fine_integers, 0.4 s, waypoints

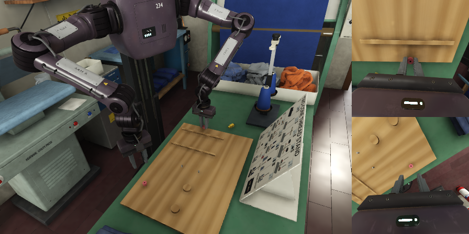R 410 -322 146, 0 0 -100, -13 -99 0, 36. L 308 111 31, 0 -1 -100, -94 -33 0, 16. Base. Camera 999 -543 756, -68 47 -57, 62 78 -9
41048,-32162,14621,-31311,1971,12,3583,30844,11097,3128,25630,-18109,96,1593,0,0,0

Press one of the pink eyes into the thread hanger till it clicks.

40770,-32341,10380,-31379,1970,-25,3583,32966,11200,8551,25348,-18560,-11,0,-5,-4,-3
